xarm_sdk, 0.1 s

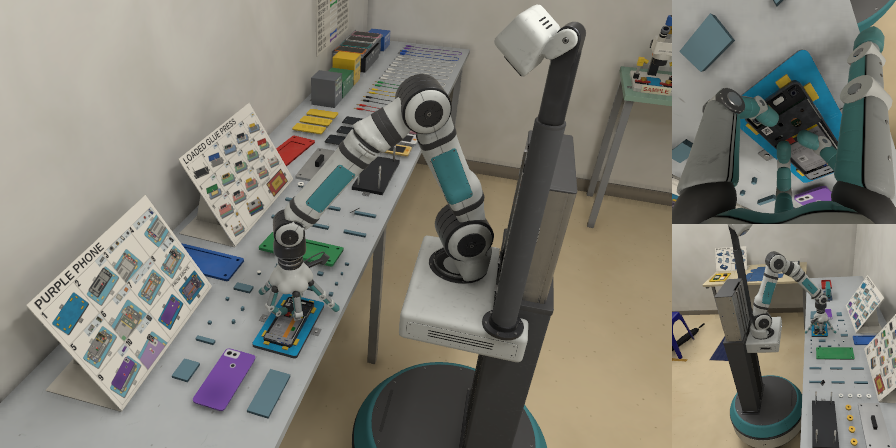R 442 170 18, 0 0 -100, 4 100 0, 32, tips 0 -24 132, 103 -33 138, 14 20 132, -15 20 132, -100 -33 140. Base. Camera 33 1184 1033, 23 -79 -57, -96 -29 1
arm.set_servo_cartesian([442.0, 170.4, 18.0, -179.8, -0.2, 177.9])
arm.set_gripper_position(174)
arm.move_thumb(0.0, -23.7, 132.4)
arm.move_index(103.4, -33.3, 137.5)
arm.move_middle(14.4, 19.7, 132.4)
arm.move_ring(-14.5, 19.7, 132.4)
arm.move_little(-100.0, -32.9, 139.8)
base.move(0.0, 0.0, 0.0)

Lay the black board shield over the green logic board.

arm.set_servo_cartesian([442.1, 170.5, 18.1, -179.8, -0.2, 177.9])
arm.move_thumb(0.0, -24.7, 132.4)
arm.move_index(104.2, -33.5, 137.2)
arm.move_middle(14.4, 20.7, 132.4)
arm.move_ring(-14.5, 20.7, 132.4)
arm.move_little(-101.0, -32.9, 139.8)
